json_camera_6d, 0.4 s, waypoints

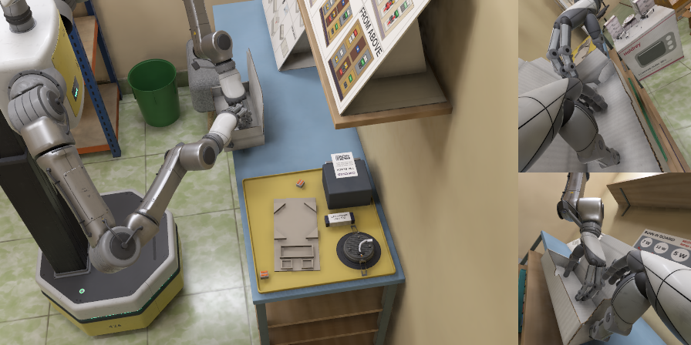R -75 -134 1806, 33 8 94, 33 -94 -3, 81, tips 10 1 134, 25 99 136, 6 98 135, -11 99 131. L -73 -187 1919, 17 62 77, -33 -69 64, 78, tips 11 -3 134, 24 -95 136, 6 -99 135, -11 -99 131. Base. Camera 2170, -6 -64 -77
{"right": {"position": [-0.075, -0.134, 1.806], "rotation": [-0.885, -0.319, 0.339, 0.328, -0.944, -0.031], "gripper": 0.081, "thumb": [0.010, 0.001, 0.134], "index": [0.025, 0.099, 0.136], "middle": [0.006, 0.098, 0.135], "ring": [-0.011, 0.099, 0.131]}, "left": {"position": [-0.073, -0.187, 1.919], "rotation": [-0.928, 0.363, -0.090, -0.333, -0.694, 0.638], "gripper": 0.078, "thumb": [0.011, -0.003, 0.134], "index": [0.024, -0.095, 0.136], "middle": [0.006, -0.099, 0.135], "ring": [-0.011, -0.099, 0.131]}, "base": [0.000, 0.000, 0.000]}

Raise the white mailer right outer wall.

{"right": {"position": [-0.074, -0.096, 1.788], "rotation": [-0.588, -0.599, 0.543, 0.521, -0.795, -0.311], "gripper": 0.070, "thumb": [0.012, 0.012, 0.134], "index": [0.025, 0.099, 0.135], "middle": [0.006, 0.099, 0.135], "ring": [-0.012, 0.100, 0.131]}, "left": {"position": [-0.074, -0.182, 1.924], "rotation": [-0.933, 0.349, -0.089, -0.322, -0.697, 0.640], "gripper": 0.065, "thumb": [0.012, -0.008, 0.134], "index": [0.026, -0.101, 0.135], "middle": [0.006, -0.098, 0.135], "ring": [-0.011, -0.099, 0.131]}, "base": [0.000, 0.000, 0.000]}
